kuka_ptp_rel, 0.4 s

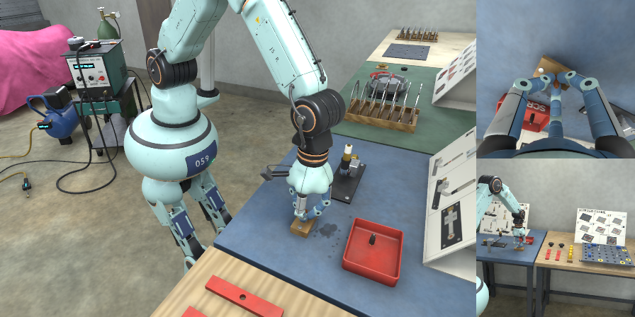R joints 11 34 97 2 42 -110, 501 -107 37, -1 -1 -100, -13 99 -1, 5, tips 0 -9 147, 10 5 146, -9 6 147. Torso joints 281. Base. Camera 701 -571 518, -54 64 -55, 78 62 -4

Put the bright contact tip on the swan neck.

PTP_REL {A1 0.18, A2 -5.82, A3 -1.37, A4 -0.16, A5 7.07, A6 -11.17}
GRIP(0.0)
